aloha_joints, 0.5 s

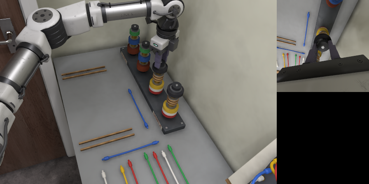R joints -30 100 87 71 -99 -95 49, 856 -65 994, 1 -1 -100, 100 -1 1, 33. Torso joints 631. Base. Camera 250 -369 1555, 57 36 -74, 61 -79 8
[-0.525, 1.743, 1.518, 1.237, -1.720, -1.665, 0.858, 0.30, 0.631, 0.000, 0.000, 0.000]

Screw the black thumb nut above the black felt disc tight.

[-0.524, 1.736, 1.508, 1.238, -1.706, -1.675, 1.344, 0.21, 0.631, 0.000, 0.000, 0.000]
